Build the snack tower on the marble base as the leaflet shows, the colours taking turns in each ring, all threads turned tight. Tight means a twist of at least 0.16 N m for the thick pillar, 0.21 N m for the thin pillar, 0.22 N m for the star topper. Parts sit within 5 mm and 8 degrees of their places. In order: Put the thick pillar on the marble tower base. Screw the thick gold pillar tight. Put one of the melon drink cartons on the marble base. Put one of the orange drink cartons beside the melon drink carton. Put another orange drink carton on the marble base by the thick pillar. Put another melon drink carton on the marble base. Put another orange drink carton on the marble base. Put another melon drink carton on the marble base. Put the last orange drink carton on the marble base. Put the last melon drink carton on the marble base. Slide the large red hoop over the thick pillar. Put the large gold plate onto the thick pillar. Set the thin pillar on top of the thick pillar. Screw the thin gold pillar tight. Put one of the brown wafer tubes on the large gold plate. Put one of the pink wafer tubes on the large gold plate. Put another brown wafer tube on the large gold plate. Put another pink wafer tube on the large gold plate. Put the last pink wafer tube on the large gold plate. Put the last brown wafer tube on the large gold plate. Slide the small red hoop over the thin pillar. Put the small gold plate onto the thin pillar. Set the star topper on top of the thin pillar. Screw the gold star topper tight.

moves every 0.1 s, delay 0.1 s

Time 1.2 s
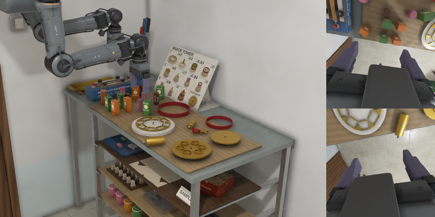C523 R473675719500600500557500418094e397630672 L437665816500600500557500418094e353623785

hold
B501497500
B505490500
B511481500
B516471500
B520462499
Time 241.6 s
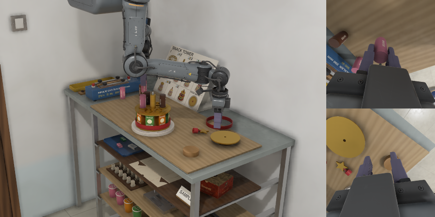C523 R558701682500600500478500402042e471630674 L473703826501600500491500400029e428577848

L503449484500502501500
L507459470500503500500e507483503
L509471458500504500500e521491497
L512483448500506501500
L514491444500506501500
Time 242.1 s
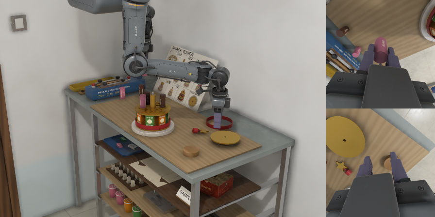C523 R558701682500600500478500402042e471630674 L476678814501600501487501401029e428565852

L514494443500506500500
L513495443499506500500e543509476
L513495443499506501500
L514495443500506500500
L513495443500506500500
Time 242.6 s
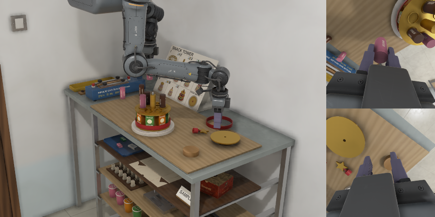C523 R558701682500600500478500402042e471630674 L483674782500600500475500403029e452571840

L513495443500507500500e540508459
L514495443500506500500e538505457
L514495445500506500500e539496452
L512499450500506500500e533494454
L510504459500505500500e521501461
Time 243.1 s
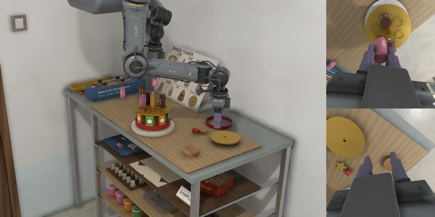C523 R558701681500600500478500402042e471630674 L490671751500600500463500407029e474574816

L506510473
L503515486500501500500
L501515495
L500512499
L501508500
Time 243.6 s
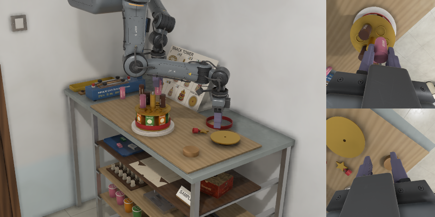C523 R558701681500600500478500402042e471630674 L494677737500600501459501409029e479577802

L500504500
hold
hold
hold
L501509501499500500500
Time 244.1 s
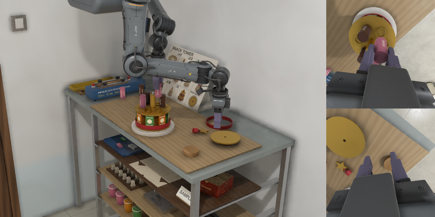C523 R558701682500600500478500402042e471630674 L494679737500600501459501409029e479579802

L501518501
L500526501
L501530500
L501527500e497511492
L500521500
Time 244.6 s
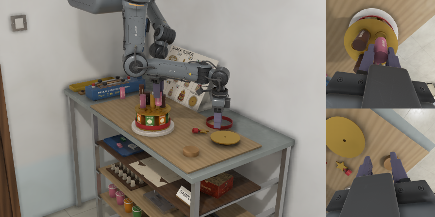C523 R558701681500600500478500402042e471630674 L494691738500600500459500409029e477584800

L500515500
L499510500
L500506500
L500504500
hold
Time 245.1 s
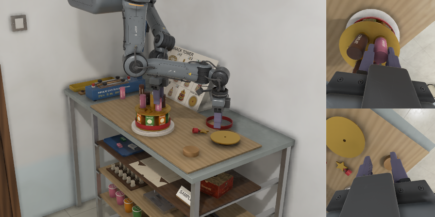C523 R558701681500600500478500402042e471630674 L494698738500600500459500409029e476588798

hold
L500501500500500500508
hold
hold
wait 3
L500494500
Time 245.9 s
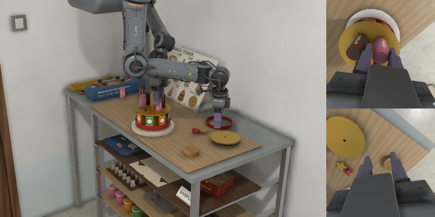C523 R558701682500600500478500402042e471630674 L494698738500600500459500409037e475588797

L500485500
L500472501
L500457501e508477513
L497456506500498500505e506476516
L493468514500494500500e499483521
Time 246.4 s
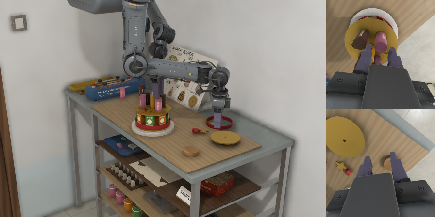C523 R558701682500600500478500402042e471630674 L494686738501600500459500409037e477582801

L487486527500489500500e490491529
L481502540500484500500
L476512549500480501500
L474517553500478501500
L474518553500478500500e458503544
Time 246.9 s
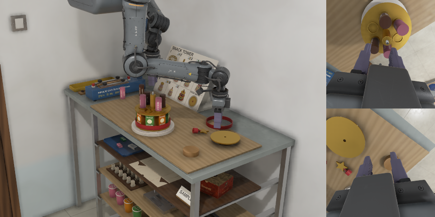C523 R558701682500600500478500402042e471630674 L486680755501600500482500402042e469578820

L474518554500478500500e456499541
L475517554500478500500e453498537
L474517554500478500500e450497533
L474517553500479500500e450496528
L474518553500479500500e450495524
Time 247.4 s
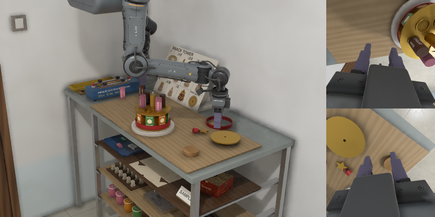C523 R558701682500600500478500402042e471630674 L472689785500600500525500403042e444579841

L474517553500478500500e452494519
L474517554500478500500e456494514
L475517554500478500500e458494511
L474517553500478500500e462496507
L475517553500478500500e468497504
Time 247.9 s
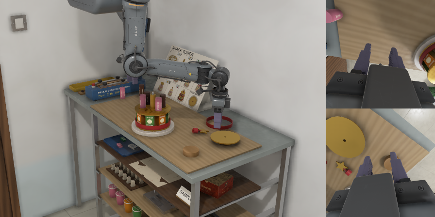C523 R558701682500600500478500402042e471630674 L457699815500600500562500422042e418576851

L476517551500479500500e470500501
L478515546500481499500e473503499
L481512538500485500500e482502499
L487508527500489500500
L493505517500493500500
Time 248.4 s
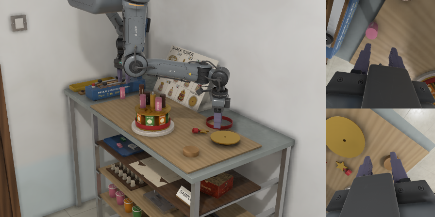C523 R558701682500600500478500402042e471630674 L444708841500600500587500450042e403576852

L495504510500496500500
L498502505500498500500
L499501502
hold
L500500500
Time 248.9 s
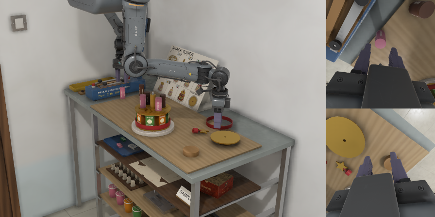C523 R558701682500600500478500402042e471630674 L442710847500600500590500457042e402576851

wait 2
L500509500500499499500
L499518499
L499525498
L501527500501500500500
L501522500
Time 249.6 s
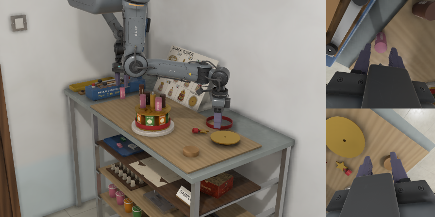C523 R558701682500600500478500402042e471630674 L441717846501600499591499458042e404581849

L500514500500500500497
L500508501
L500504500
L500501500500500500497
L499500500
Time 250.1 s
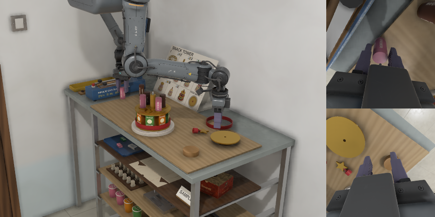C523 R558701682500600500478500402042e471630674 L442724847501600500591499458039e407587846

L500500500500500500497
hold
L500500500500500500497
hold
L500500500500500500497
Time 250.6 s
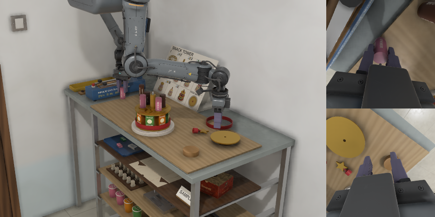C523 R558701682500600500478500402042e471630674 L442724847501600500591499458030e407587846

L500500500
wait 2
L501491498500501500500e500492505
L504481493500503500500
L513474480500510500500
L520472465500518500500
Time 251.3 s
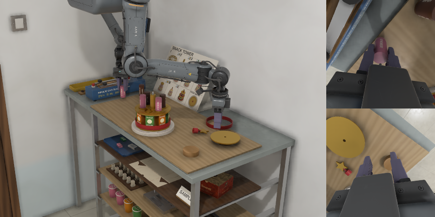C523 R558701682500600500478500402042e471630674 L442720845501600500590499456029e407584848

L526473455500523500500e514489504
L527474452500524500500e522493502
L529475451500525500500e527496500
L528475451500525501500e531499497
L528475451500525500500e535498495
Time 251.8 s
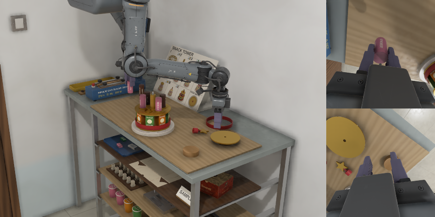C523 R558701682500600500478500402042e471630674 L456705822501600500564499423029e415578850

L529476451500524500500
L528475451500524500500
L529475451500525500500e546499484
L528475452500525500500e550496480
L528475451500525500500e550496476
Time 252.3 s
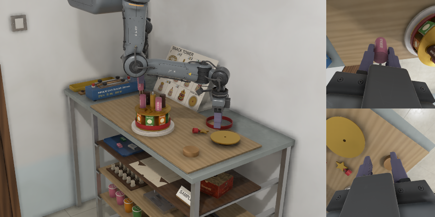C523 R558701682500600500478500402042e471630674 L472691794501600500521500402029e437578845

L528475451500524501500e549496471
L528476452500524501500e548494467
L526478456500522500500e542492468
L521482462500519500500
L517490471500515500500
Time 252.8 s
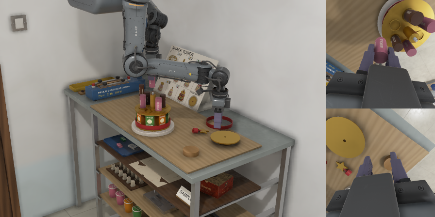C523 R558701681500600500478500402042e471630674 L487678768501600500475500403029e463574829

L511498480500510500500
L505506491500505500500
L502511497
L500509500
L500504500
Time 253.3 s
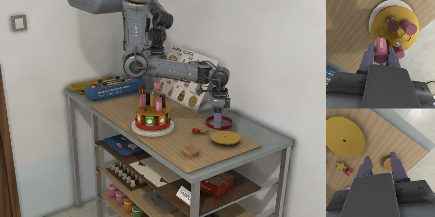C523 R558701682500600500478500402042e471630674 L492677759500600500459500409029e470575821

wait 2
L500500500
hold
L500502500
L500509500
L499517499
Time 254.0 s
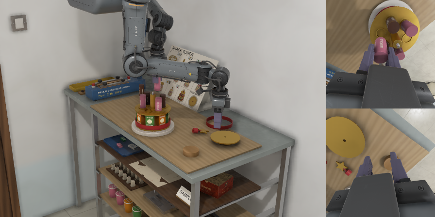C523 R558701682500600500478500402042e471630674 L492679759501600500460500409029e470576820

L499526499e499512493
L500531500
L500528500
L500521500
L500515500
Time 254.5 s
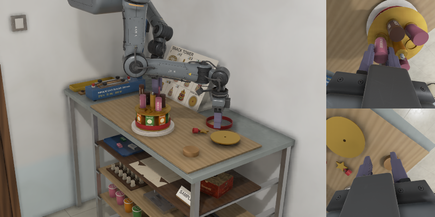C523 R558701681500600500478500402042e471630674 L492693758500600500459500409029e468583817

L500511500
L500506501
L500503501
hold
hold
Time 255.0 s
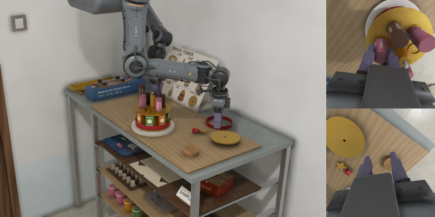C523 R558701681500600500478500402042e471630674 L492698758500600500459500409029e467586815

L500501500500500500508
hold
hold
hold
L500498499
L500491500
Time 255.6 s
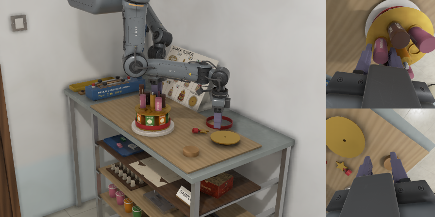C523 R558701682500600500478500402042e471630674 L492698759500600500459500409037e467587815

L500482501
L500471503500499500500e504482510
L499465506500497500505
L496473516500493500500
L493487528500488501500
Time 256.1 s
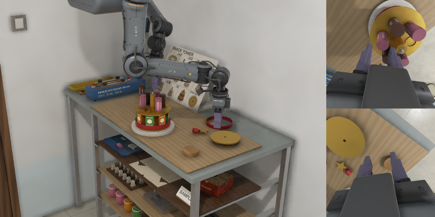C523 R558701681500600500478500402042e471630674 L492685761501600500463500407037e468580820

L490501541500482501500
L488511550500478500500e467498532
L486516554500476500500e463500530
L487516555500475500500e461500528
L486516554500476500500e462500524
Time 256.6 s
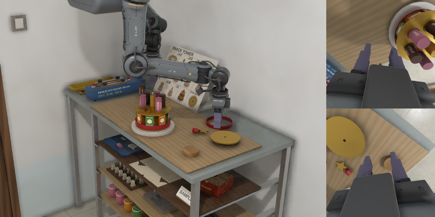C523 R558701682500600500478500402042e471630674 L486688786500600500501500400042e453577836

L486516554500476500500e464499520
L487516555500476500500e466498517
L488516555500476500500
L487516554500476500500
L487515554500476500500
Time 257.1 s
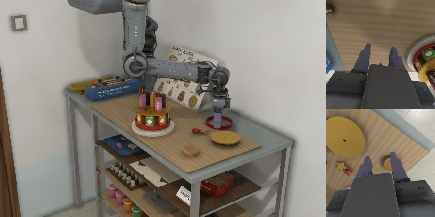C523 R558701682500600500478500402042e471630674 L478697816500600500546500411042e434577846

L487515554500476500500e479501505
L487515554500476500500e484502503
L488515552500477499500e487504501
L488514548501479499500e491505500
L490511539501483500500
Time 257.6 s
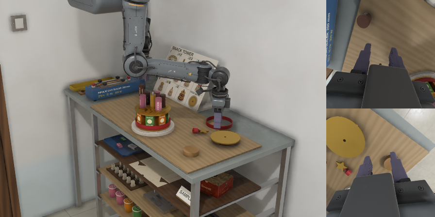C523 R558701682500600500478500402042e471630674 L471705846500600500580500441042e423579849

L493508529500487500500
L496505520500491500500
L497504512500495500500
L499502506500497500500
L500501504
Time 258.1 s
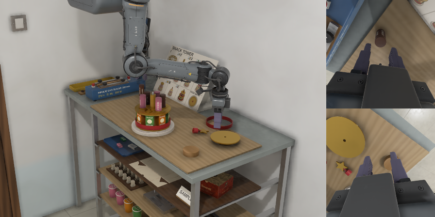C523 R558701681500600500478500402042e471630674 L468709858500600500590500457042e421582848

hold
hold
hold
L500509498
L500519498
L500526497
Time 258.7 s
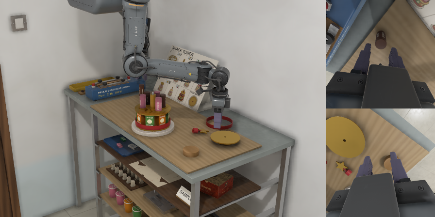C523 R558701682500600500478500402042e471630674 L468711859500600500591500458042e422583847

L500527499
L500522500
L500515500501500500497
L500509501
L500505500
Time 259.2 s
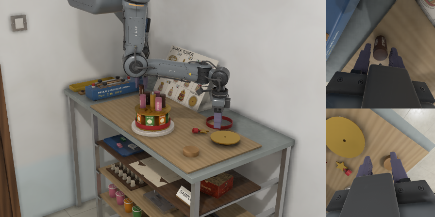C523 R558701681500600500478500402042e471630674 L468723858500600500591500458042e428592840

hold
L500500500500500500497
hold
L500500501500500500497
hold
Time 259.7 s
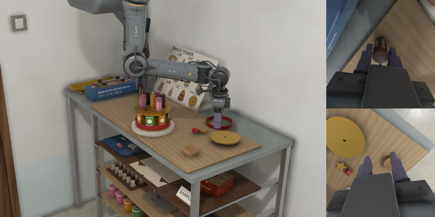C523 R558701681500600500478500402042e471630674 L468724858500600500591500458036e429594839

L500500500500500500497
hold
L500500500500500500497
hold
hold
hold
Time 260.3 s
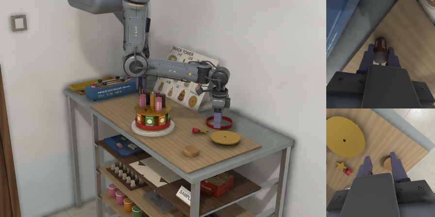C523 R558701682500600500478500402042e471630674 L468724858500600500591500458029e429594839

hold
L500490500
L500477500e489480517
L500460501e482468524
L499447499e476462526
L500441495499501500500e475461523
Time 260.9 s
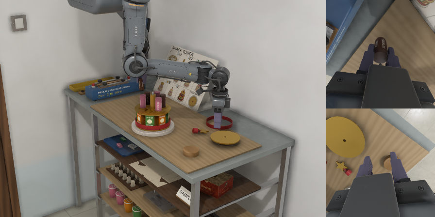C523 R558701681500600500478500402042e471630674 L468711858500600501591500458029e424585845

L501443487499504500500e477464518
L504452473500510500500
L505464459500515501500
L506477447499519501500
L507486441500522500500
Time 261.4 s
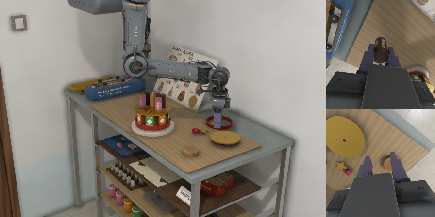C523 R558701682500600500478500402042e471630674 L470685844500600501582500442029e413569854

L507491438500523500500e520502497
L507492438499522501500e529504494
L508492439500522501500e531506493
L507492438500523500500e536509488
L507492438500523500500e538509486
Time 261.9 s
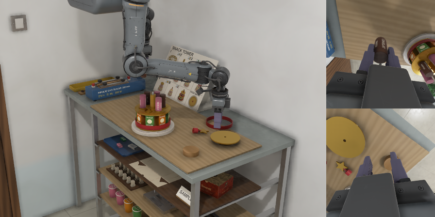C523 R558701682500600500478500402042e471630674 L474680810500600501550501413029e425570852

L508492439500522500500e542511481
L507492439499522500500e545510476
L507491439499522501500e547509471
L507491440500522501500e548509465
L507492438500522500500e548509459
